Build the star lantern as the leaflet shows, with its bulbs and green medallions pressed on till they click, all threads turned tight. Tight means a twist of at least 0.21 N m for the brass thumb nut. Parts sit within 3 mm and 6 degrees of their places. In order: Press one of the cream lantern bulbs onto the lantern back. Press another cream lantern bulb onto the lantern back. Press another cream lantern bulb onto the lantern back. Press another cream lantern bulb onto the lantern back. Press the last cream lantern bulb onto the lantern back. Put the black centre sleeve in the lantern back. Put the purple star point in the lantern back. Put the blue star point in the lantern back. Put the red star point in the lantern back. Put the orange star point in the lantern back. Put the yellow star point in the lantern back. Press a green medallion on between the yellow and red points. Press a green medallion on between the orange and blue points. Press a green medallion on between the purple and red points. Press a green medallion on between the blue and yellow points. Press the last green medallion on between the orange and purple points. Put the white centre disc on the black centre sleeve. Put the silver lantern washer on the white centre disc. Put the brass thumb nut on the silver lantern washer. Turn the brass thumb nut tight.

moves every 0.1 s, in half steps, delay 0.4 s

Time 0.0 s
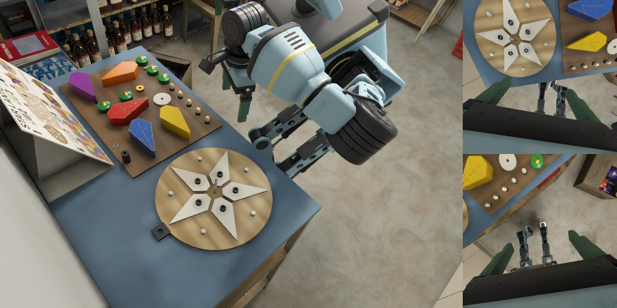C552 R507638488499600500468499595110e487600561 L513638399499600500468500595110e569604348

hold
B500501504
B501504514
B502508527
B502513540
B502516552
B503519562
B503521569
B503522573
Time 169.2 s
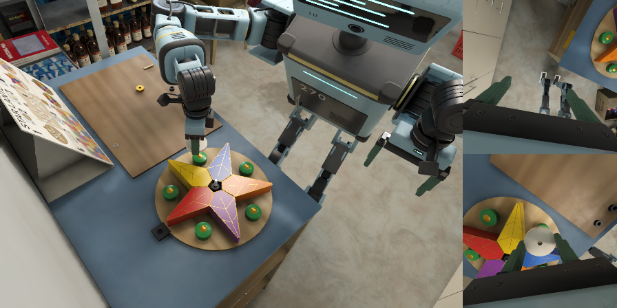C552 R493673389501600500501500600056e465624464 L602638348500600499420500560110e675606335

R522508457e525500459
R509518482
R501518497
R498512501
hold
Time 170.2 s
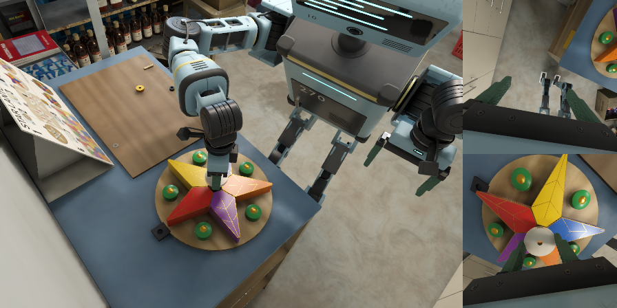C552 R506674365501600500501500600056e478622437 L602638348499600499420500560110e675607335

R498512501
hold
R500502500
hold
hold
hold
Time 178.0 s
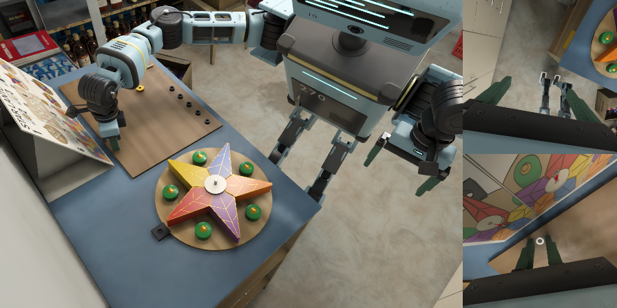C552 R430694401500600500466500594022e463635471 L602638348499600499420500560110e675607335

R500504500
hold
hold
R500506500
hold
hold
R500506500500500500477
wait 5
R500490500
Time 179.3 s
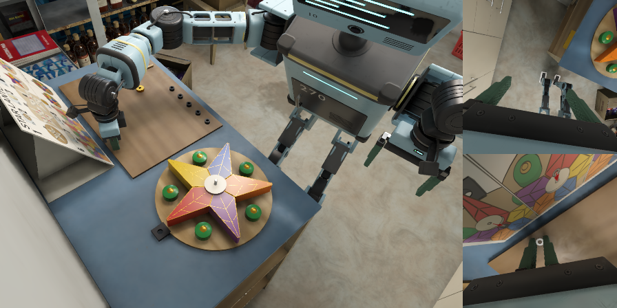C552 R430694401500600500466500594014e463635471 L602638348499600499420500560110e675607335

R504476498
R515466491
R534468484
R559470470
R579472461e503480488
R588474456
R590476456
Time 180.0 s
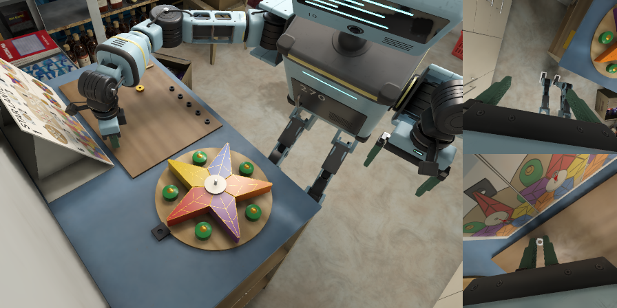C552 R432690401500600500466500594014e463633471 L602638348499600499420500560110e675607334

R590478456
R589476454
R590476456
R590478456
R590478456e515482453
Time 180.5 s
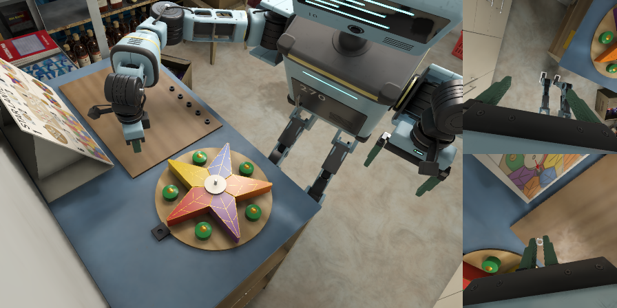C552 R452683391499600500466500594014e464629467 L602638348499600499420500560110e675607335

R590478456e521478450
R588476456
R590476456
R588478456
R585482460
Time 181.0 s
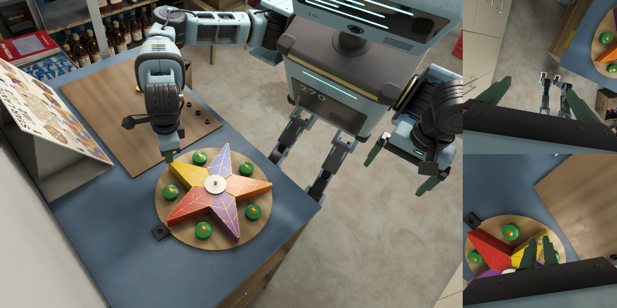C552 R476676379499600500466500594014e467626456 L602638348500600499420500560110e675607335

R571490467
R552500475
R526514485
R506520495
R498516501
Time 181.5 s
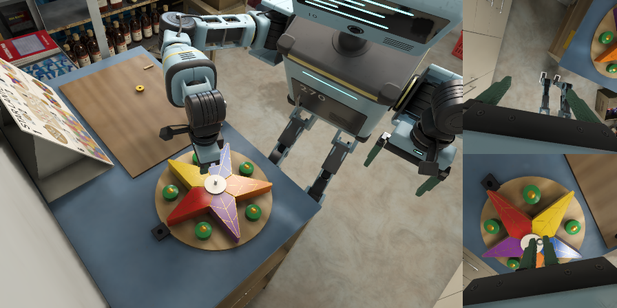C552 R499671368499600500466500594014e475622441 L602638348499600499420500560110e675607335

R498510501
hold
R500502500
hold
hold
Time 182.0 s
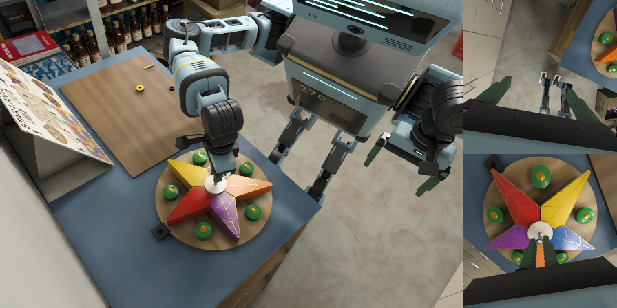C552 R506673365500600500466500594014e478623436 L602638348499600499420500560110e675607335

R500508500
R498516501
R498514501
hold
hold
hold
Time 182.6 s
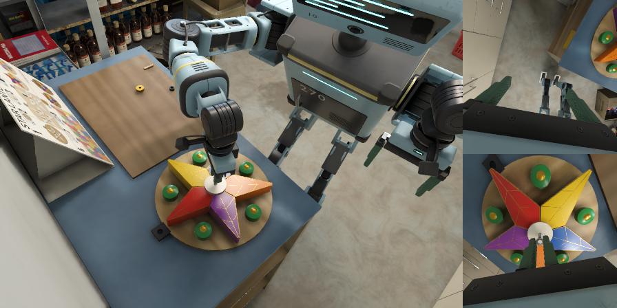C552 R506674365500600500466500594014e478624436 L602638348499600499420500560110e675607335

R500502500
hold
R500506500
R500508500
R500510500
R500510500
R500512500
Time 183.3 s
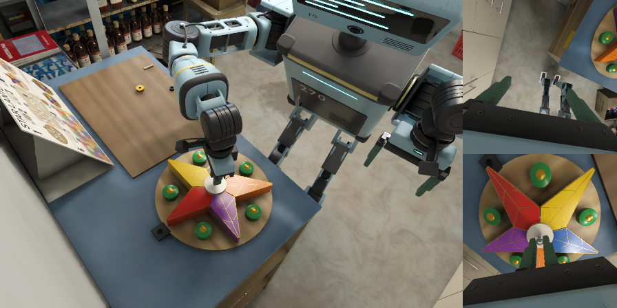C552 R506676365500600500466500594014e477625437 L602638348499600499420500560110e675607335

R500510500e500498500
R500510500
R502510499
R501510502
R501510502
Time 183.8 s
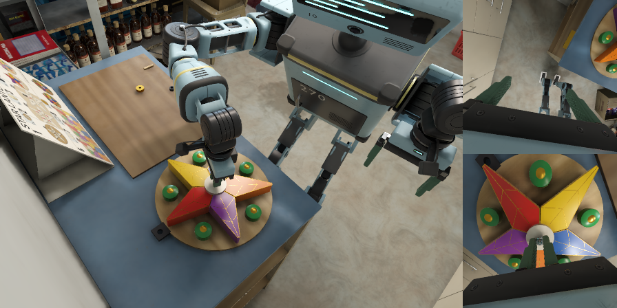C552 R506679365500600500466500594014e477626436 L602638348499600499420500560110e675607335

R500506500
hold
hold
R500500500502500499528
hold
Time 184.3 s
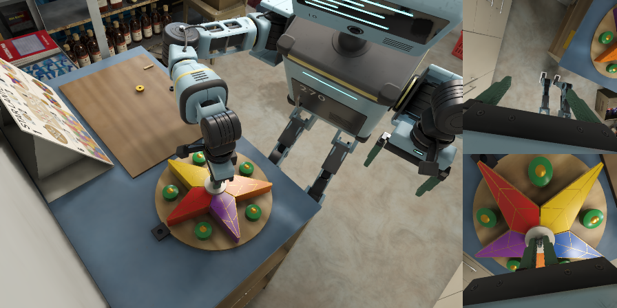C552 R506682365500600500466500594014e477626437 L602638348499600499420500560110e675607335

hold
hold
hold
hold
R500498500
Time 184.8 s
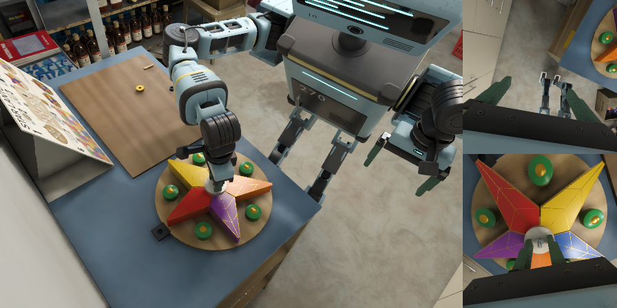C552 R506682365500600500466500594036e477627436 L602638348499600499420500560110e675607335

R500486500
R499470503
R493458512498502501500
R483456526
R463470553500506500500
R443486580502510499500
R431498599499510498500e453502606
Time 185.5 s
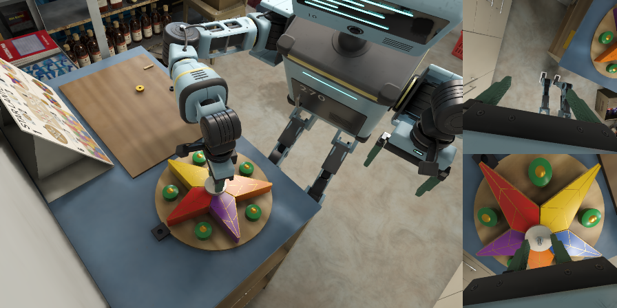C552 R506679365500600501466499594042e477625436 L602638348499600499420500560110e675607335

R429502607500510500500e458504617
R426504610502512499500e467510617
R426504610502512499500e477514619
R426506610500512500500e486514621
R428506609500512500500e496516619
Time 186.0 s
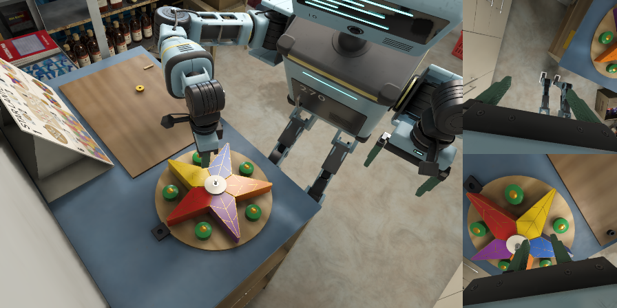C552 R495672381500600499472501596042e469623454 L602638348499600499420500560110e675607334

R427502607500512500500e505516615
R426504610503512501500e513518613
R426506610503512501500
R428506609502512499500
R426504610500512500500
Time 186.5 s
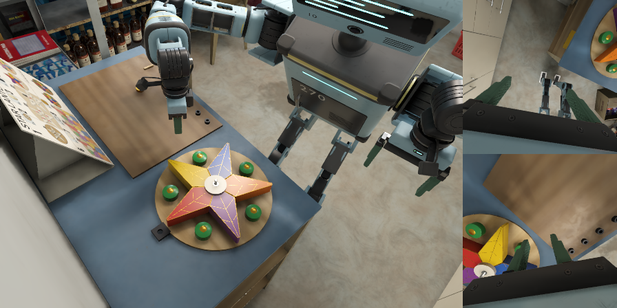C552 R475674411500600499483501599042e463626487 L602638348499600499420500560110e675607335

R426504610501512502500
R429506608503512501500
R433506602502512499500
R443512582500510500500
R459518559
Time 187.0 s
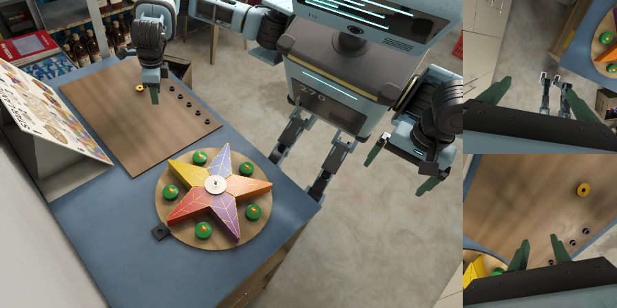C552 R455675440500600499494501600042e469632515 L602638348499600499420500560110e675607335

R479522530501502502500
R494522510
R500516500
R502508499
hold
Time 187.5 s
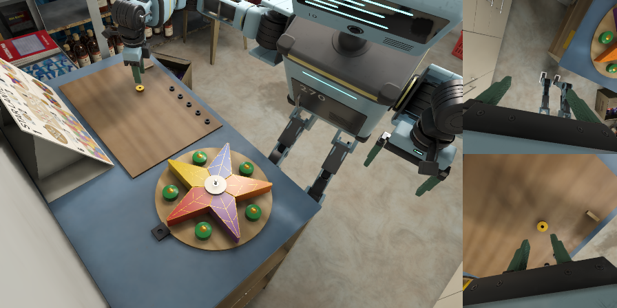C552 R439677463500600499503501600042e477635529 L602638348499600499420500560110e675607335

R500502500
hold
hold
R499512498
R497528499
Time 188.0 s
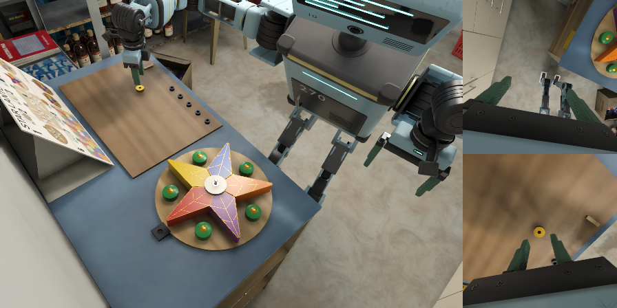C552 R438681465500600500503500600042e477636531 L602638348499600499420500560110e675607335

R496538500500502500500
R496542500
R498540501
R500532500
R500518500
R500508500
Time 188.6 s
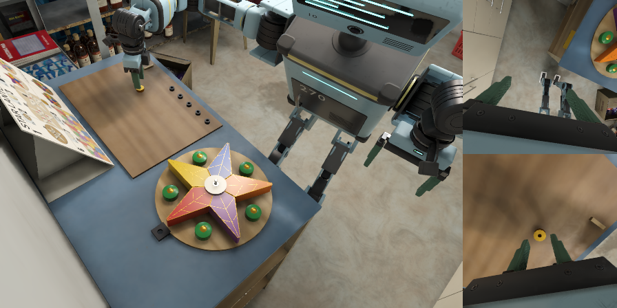C552 R438686464500600500504500600042e477636530 L602638348499600499420500560110e675607335

hold
hold
hold
R500500500500500500460
R500500500500500500460
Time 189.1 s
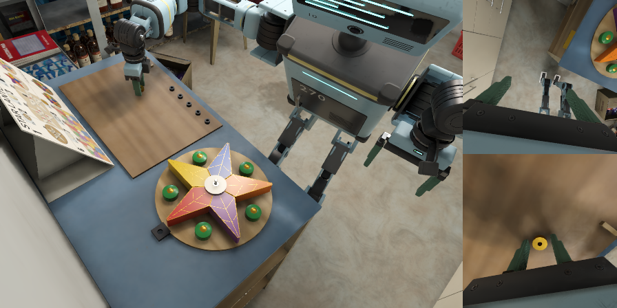C552 R438693464500600500504500600042e477637531 L602638348499600499420500560110e675607335

R500500500500500500467
hold
R500490500
R500476500
R507466488500498500500
